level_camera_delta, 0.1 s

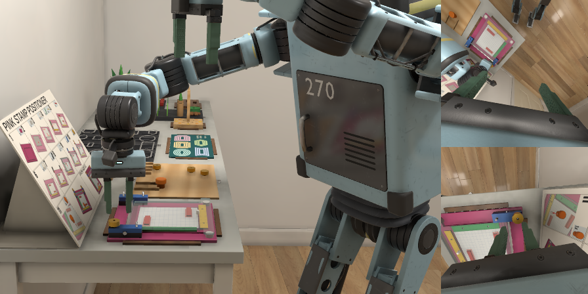R -204 436 1143, 0 100 0, -98 0 -20, 31. L -45 97 1071, 0 100 0, 55 0 -84, 110. Base. Camera 1325, 1 25 97, 100 -4 0

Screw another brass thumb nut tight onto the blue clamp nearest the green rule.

R514493540500469500500 L500500500 B500500500
